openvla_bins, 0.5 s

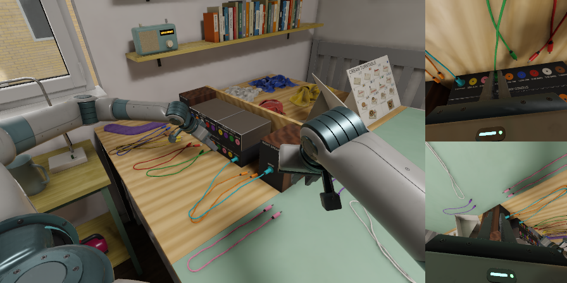R 220 94 568, 18 39 90, -97 -7 22, 21. L 3 26 1001, 51 49 71, -60 -39 70, 10. Base. Camera 595, -7 -85 -53

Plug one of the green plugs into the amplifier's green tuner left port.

128 128 128 128 128 128 41 129 128 128 128 129 126 0 128 128 128
